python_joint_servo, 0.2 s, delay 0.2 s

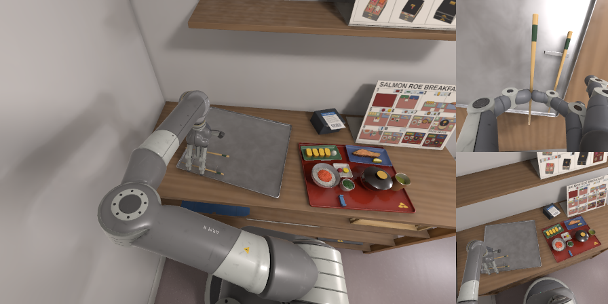R joints -92 74 -83 100 46 96 148, 477 378 62, 0 0 -100, -100 5 0, 0, tips 0 -14 158, 30 107 170, 0 8 160, -30 102 173. Torso joints 747. Base. Camera 11 171 766, 56 11 -82, 19 -98 0
arm.servo_j([-1.610, 1.295, -1.447, 1.742, 0.809, 1.682, 2.589])
arm.gripper.move(0.000)
arm.move_thumb(0.000, -0.014, 0.158)
arm.move_index(0.030, 0.107, 0.170)
arm.move_middle(0.000, 0.008, 0.160)
arm.move_ring(-0.030, 0.102, 0.173)
torso.move(0.747)
base.move(0.000, 0.000, 0.000)

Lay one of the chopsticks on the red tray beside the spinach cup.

arm.servo_j([-1.628, 1.145, -1.536, 1.912, 0.668, 1.685, 2.422])
arm.move_thumb(0.000, -0.011, 0.156)
arm.move_index(0.030, 0.101, 0.173)
arm.move_middle(0.000, 0.004, 0.158)
arm.move_ring(-0.030, 0.100, 0.173)
